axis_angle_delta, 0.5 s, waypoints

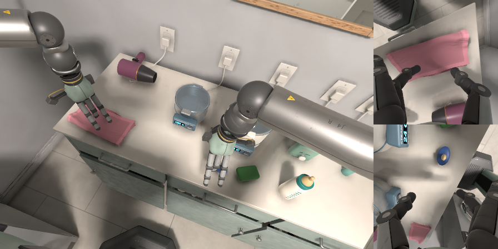R 500 -123 106, 2 12 -99, -94 -33 -6, 82, tips 0 -50 145, 23 103 129, 0 50 147, -23 103 129. L 507 346 95, 2 0 -100, 44 90 1, 61, tips 0 40 145, 23 -101 131, 0 -39 147, -23 -100 131. Camera 191 -85 704, 54 10 -84, 33 -94 10

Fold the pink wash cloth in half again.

right position: 1.7 -15.9 -0.8; rotation: -0.65 0.09 0.76 10.5; gripper: 8.3; thumb: 0.0 -0.1 0.0; index: 0.0 0.0 0.0; middle: 0.0 0.0 0.0; ring: 0.0 0.0 0.0
left position: 1.4 -3.0 0.3; rotation: -0.04 0.06 1.00 22.0; gripper: 6.0; thumb: 0.0 0.1 0.0; index: 0.0 -0.3 -0.3; middle: 0.0 0.0 0.0; ring: 0.0 -0.3 -0.3
